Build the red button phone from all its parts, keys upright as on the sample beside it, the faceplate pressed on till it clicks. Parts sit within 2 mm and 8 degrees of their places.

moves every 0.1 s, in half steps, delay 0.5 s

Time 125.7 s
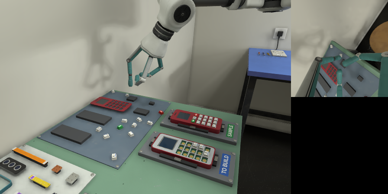C525 R483564414451584524575555463009t500500700i513508646m486508646e602493424

hold
hold
hold
hold
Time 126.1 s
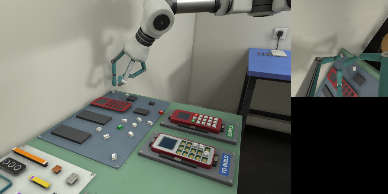C525 R472567420447580526572559464009t500500700i513508646m486508646e596496421

hold
R500508496
R500518498
R500522498
R500518498
hold
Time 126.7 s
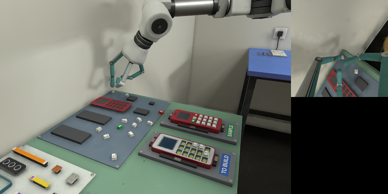C525 R471568421446580527572560464009t500500700i513508646m486508646e596497421

hold
R502500494
R503500488
R507498478
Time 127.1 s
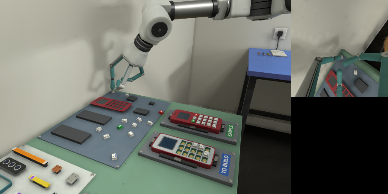C525 R471571421446580526572560464009t500500700i513508646m486508646e596498421

R511498469
R516498463
R522498461
R522498459
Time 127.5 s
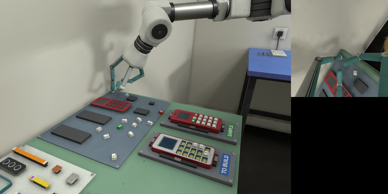C525 R471571420446580527572560464008t500500700i513508646m486508646e596499421

R522498457
R520498457e506496502
R522500459e506496502
R524498459e508496504
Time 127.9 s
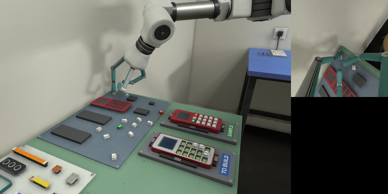C525 R473571416446580527571560464009t500500700i513508646m486508646e597499421

R526500461e508498504
R526498461
R528498463
R530498463
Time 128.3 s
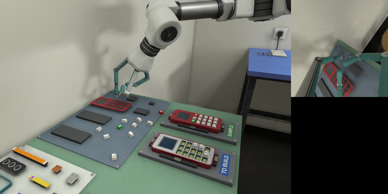C525 R476571410446580527571560465009t500500700i513508646m486508646e598498422

R532498464
R535498468
R537498472
R539498476
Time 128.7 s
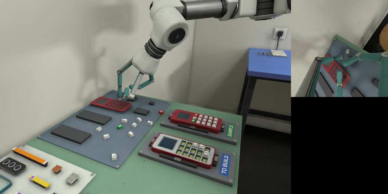C525 R480571404446580527571560464009t500500700i513508646m486508646e599498422

R541500478
R543500482t500501499
R543500488
R544498496
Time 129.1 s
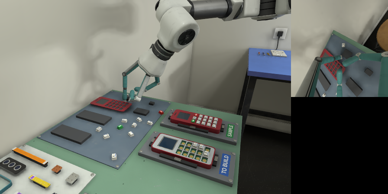C525 R486571399446580527571560464009t500500700i513508646m486508646e601498423

R540498500t500501500
R532498502
R522498503e524492507
R512494501
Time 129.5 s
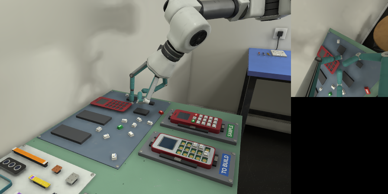C525 R493572396446580527571560465009t500500699i513508646m486508646e605499424

R506488500
R502480498
R500474498
R500478498t500499500
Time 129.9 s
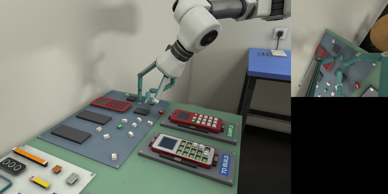C525 R498571397446580527571560464009t500500699i513508646m486508646e610498425

hold
hold
hold
hold
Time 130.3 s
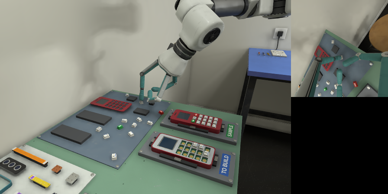C525 R498569397446580526572560464009t500501699i513508646m486508646e611496426

hold
hold
R500494496
R500490496
R498480492496500492500
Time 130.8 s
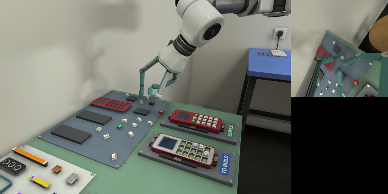C525 R498568397446580527572560464009t500500699i513508646m486508646e611496426

R495474488491502482500
R489468482485502471500
R487470477480504461500
R485472471476504455500
R484476467474504453500
R484480465474504451500
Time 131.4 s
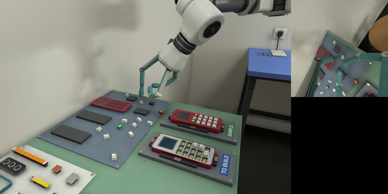C525 R498566396450583525574556463009t500500699i513508646m486508646e610494426

R484484465476506451500
R484488467478506455500
R487490471480504461500
R491494476487502473500
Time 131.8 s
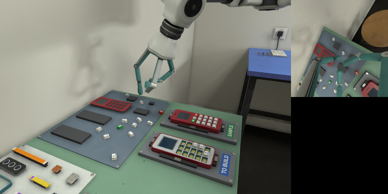C525 R498563393468593516582536456009t500500699i513508646m486508646e599490423

R495496484491502482500
hold
hold
R500498496
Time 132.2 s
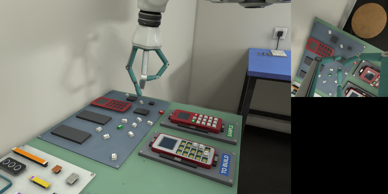C525 R497562387492600504587509451009t500500699i513508646m486508646e585489417

hold
hold
Rt500495502i502501505m499501505
Rt500472507i513507528m487507528
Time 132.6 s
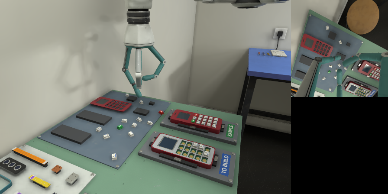C525 R497561385500600500587500450009t500500699i513508646m486508646e581489415

Rt500452508i539522548m462522548
Rt500422499i555531543m445532543
Rt500442496i546526522m454527522
Rt500460492
Ri512507500m488507500
Ri507504499m493504499
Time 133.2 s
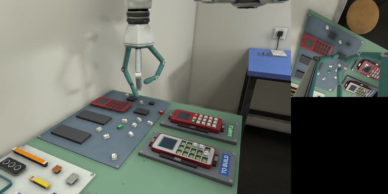C525 R497561385500600500587500450080t500458708i543525689m458524689e581489415

hold
R500496498
R500492498
R500486496t500505500i495498500m505497500
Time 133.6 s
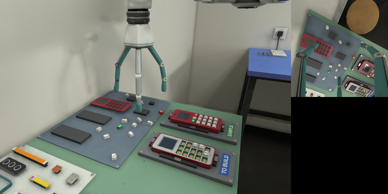C525 R497561385500600500587500450172t500405700i579545700m421546700e581489415

R500478494t500511500i491495500m510494500
R500470492t500511500i490494500m510494500
R497464486t500511500i491494500m510494500
R495464480500502500500t500511500i491494500m510494500
R495470472t500511500i491495500m510494500
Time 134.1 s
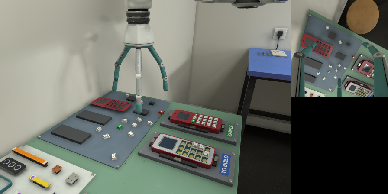C525 R497561385500600500587500450175t500405700i582547700m418547700e581489415

R492478466t500511500i490495500m510494500
R492488462500502500500t500511500i490495500m510494500
R492498460t500511500i491495500m510494500
R492506460500502500500t500511500i491494500m510494500
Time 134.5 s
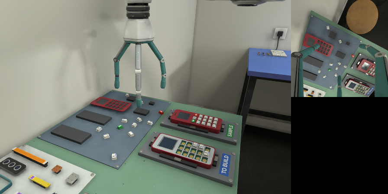C525 R497557384500600500587500450147t500420700i570540700m431540700e580486414

R492514460500502500500t500511500i490494500m510494500
R492518462t500511500i490494500m510494500
R492522464500502500500t500511500i490494500m510494500
R492524466t500512495i490494497m510494491
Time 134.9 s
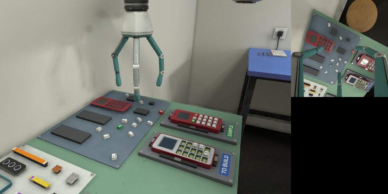C525 R495554379500600500586500449117t500435700i557533700m445532700e577485413

R492526468500502500500t500512485i490494487m511494481
R492528468500502500500t500512474i490494478m510494471
R495530472t500511475i490494473m509495478
R495532474500502500500t500511484i491495481m508495488
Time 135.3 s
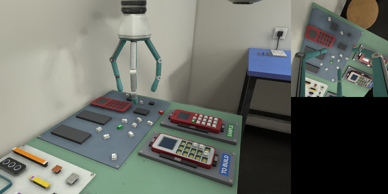C525 R494556374500600500586500448088t500450700i545526700m457524700e575487411

R495534476500502500500t500510494i492496491m508495497
R495536478i492496498m505497500
R495536480500502500500t500505500i495498500m505498500
R497538484t500504500i496497500m503498500
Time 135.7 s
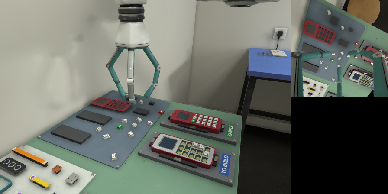C525 R493560369500600500585500447052t500467678i529516681m473515674e572489409

R497538486500502500500t500502499i499499499m503499499
R497538488t500502499i498499499m502499499
R498536490502502502500t500501500
R500532492t500501500i498499500
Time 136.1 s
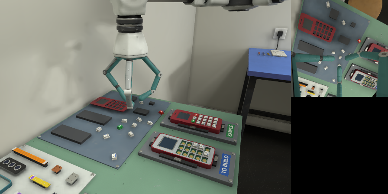C525 R492566366500600500584500446029t500479667i518511667m482510668e570492408

R500524494500502500500t500501500m501499500
R500516496500502500500t500500501i500500501m499500501
hold
R500504498
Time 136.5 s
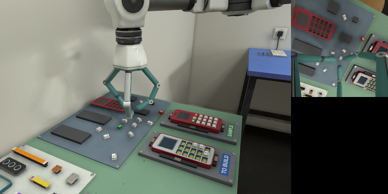C525 R492572364500600500584500446023t500482667i516509667m485509667e570495407

hold
hold
hold
hold
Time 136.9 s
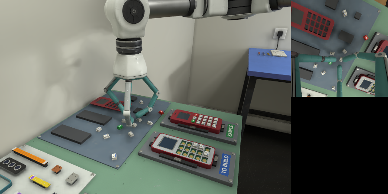C525 R492576364500600500583500445021t500483667i514509667m485508667e570497407

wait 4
R498508498
R498518498
R498522498
R500516498t500503500i498498500m503499500
Rt500505500i496497500m505498500
R502502496t500505500
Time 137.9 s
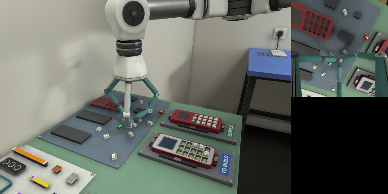C525 R492576364500600500583500445022t500483668i515509667m485508668e570497407

Rt500501500i499500500m501499500
Rt500501499i498499499m502499499
Rt500501499
Rt500502499i497499499m502499499
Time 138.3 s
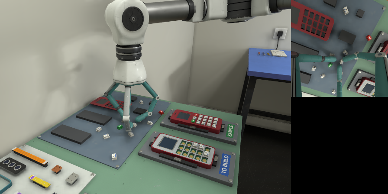C525 R491579364500600500583500445016t500486668i513507667m487508668e570499406

hold
hold
R500492498
R502484496
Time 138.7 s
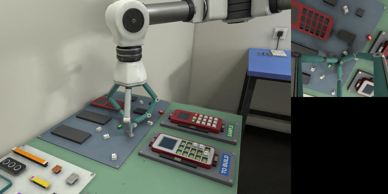C525 R492580364500600500583500445013t500488667i512506668m489506668e570499406

R514472489500498502500
R529464477498496504500
R564458451495494512500
R596456423491490518500e568488549
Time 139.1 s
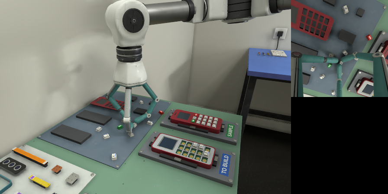C525 R492580364500600500583500445012t500489667i511506667m488506668e570499406

R622462404489486525500
R633470396489486527500
R624484404491486524500
R606496417491488520500
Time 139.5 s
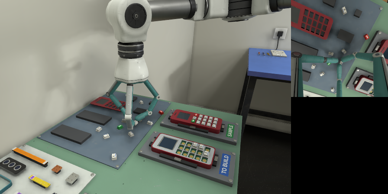C525 R494576362498600500584501446012t500489667i511506667m488506668e572497409

R575506440493490514500
R548514460
R525512477
hold
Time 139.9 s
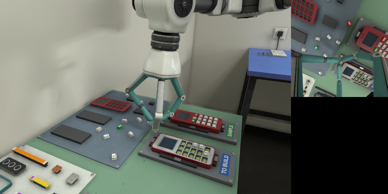C525 R511570348485599495586510451012t500489667i511506667m488506668e584497416

hold
hold
hold
hold
